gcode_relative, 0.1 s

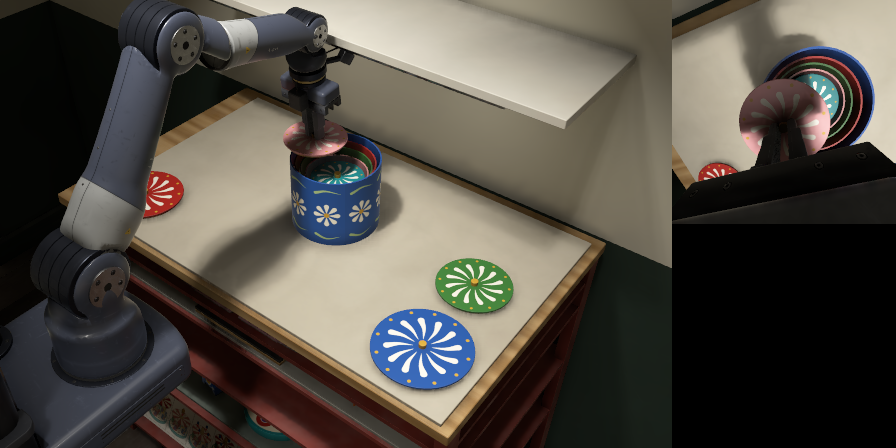R 621 15 203, 11 0 -99, -3 -100 0, 13. Base. Camera -368 -825 1038, 60 48 -64, 62 -78 0

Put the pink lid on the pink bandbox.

G91 G1 X0.8 Y-12.8 Z-9.1 A-0.2 B-0.2 C-0.4 S7.0
